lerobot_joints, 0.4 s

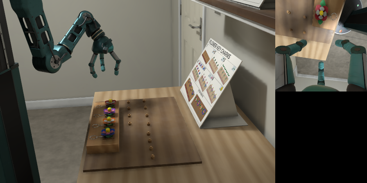R joints -70 4 120 -40 -106 -124, 255 274 169, 0 0 -100, -100 7 0, 90, tips 0 -54 153, 46 27 152, -46 27 152. Torso joints 784. Base. Camera 707 -1031 592, -21 91 -36, 98 21 -5
{"j1.pos": -69.6, "j2.pos": 4.2, "j3.pos": 120.2, "j4.pos": -40.0, "j5.pos": -106.1, "j6.pos": -124.3, "grip.pos": 61, "thumb_x.pos": 0.0, "thumb_y.pos": -53.7, "thumb_z.pos": 152.6, "index_x.pos": 46.1, "index_y.pos": 26.6, "index_z.pos": 152.1, "middle_x.pos": -46.2, "middle_y.pos": 26.6, "middle_z.pos": 152.3, "t1.pos": 783.8, "forward.pos": 0.0, "left.pos": 0.0, "turn_left.pos": 0.0}

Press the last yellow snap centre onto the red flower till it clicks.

{"done": true}
